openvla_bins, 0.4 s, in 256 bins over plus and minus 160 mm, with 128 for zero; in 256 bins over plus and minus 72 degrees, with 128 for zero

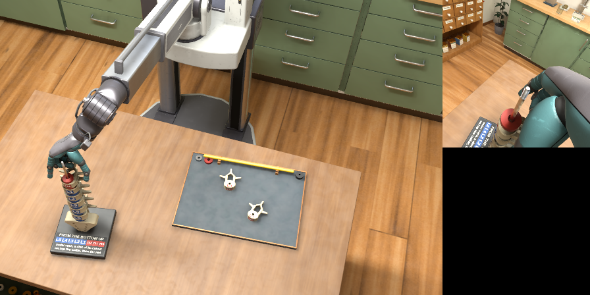R -420 78 1564, 2 85 53, -99 -5 11, 56, tips 15 -3 122, 15 99 120, 7 36 86, -9 32 78, -18 32 70. Base. Camera 1615, 3 -60 -80

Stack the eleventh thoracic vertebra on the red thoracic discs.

163 97 140 128 128 128 93 128 138 128 128 120 129 128 128 128 128 128 128 128 128 128 128 128 128
